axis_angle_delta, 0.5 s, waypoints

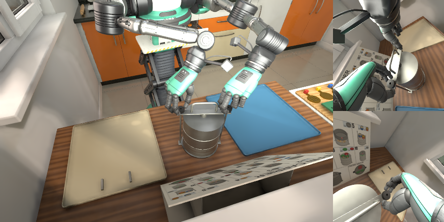R 593 -148 208, -1 0 -100, 27 -96 0, 27, tips 14 24 124, 24 65 126, 7 66 125, -10 42 57, -22 41 52. L 650 4 209, 1 0 -100, -29 96 -1, 26, tips 14 -25 124, 25 -66 126, 6 -66 126, -10 -41 58, -21 -41 53. Base. Camera 987 -325 624, -68 22 -70, 35 94 -5

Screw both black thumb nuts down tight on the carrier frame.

right position: 0.0 0.1 0.0; rotation: 0.00 -0.01 1.00 62.1; gripper: 3.5; thumb: 0.1 -0.2 0.0; index: -0.1 0.8 0.0; middle: 0.0 0.5 0.0; ring: 0.0 -0.1 0.5; little: 0.1 -0.2 0.6
left position: 0.0 0.0 -0.1; rotation: 0.06 0.03 1.00 4.7; gripper: 3.5; thumb: 0.1 0.3 0.0; index: 0.0 -0.6 -0.1; middle: 0.0 -0.5 0.0; ring: 0.0 0.0 0.5; little: 0.1 0.3 0.4
base: 0.0 0.0 0.0
